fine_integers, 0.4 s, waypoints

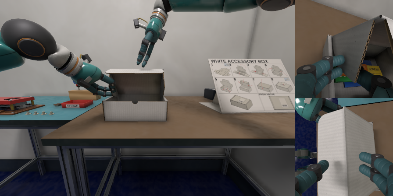R 594 25 1030, -9 41 -91, 100 -1 -10, 50, tips 0 -34 145, 12 33 147, -12 33 147. L 588 149 912, 77 -36 -53, -18 -92 35, 0, tips 0 8 146, 12 -6 146, -12 -9 146. Base. Head 0 12. Camera 189 1 966, 98 0 -21, 0 -100 0
59395,2475,103023,-19788,-19227,-3204,4987,0,-3382,14523,1151,3321,14666,-1152,3308,14664,58763,14876,91195,24418,-86,12256,0,0,782,14620,1151,-637,14556,-1152,-903,14579,0,0,0,-10,2120

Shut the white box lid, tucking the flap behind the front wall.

59577,2471,100173,-19724,-19236,-3279,5003,0,-3393,14519,1152,3331,14660,-1152,3317,14658,58831,14721,90914,24466,-163,12099,0,0,-1312,13424,1152,461,14207,-1152,310,14017,1,-3,0,-36,2139
